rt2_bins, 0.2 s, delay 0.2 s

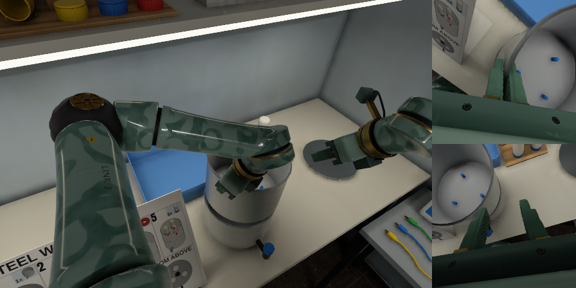R 459 -37 383, 51 25 -82, 44 -90 1, 44. L 421 190 286, 23 35 -91, 86 -51 2, 5. Base. Camera 49 204 784, 72 2 -69, 6 -100 3

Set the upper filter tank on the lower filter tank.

0 128 128 128 128 128 128 153 125 128 117 125 118 135 255 128 128 128
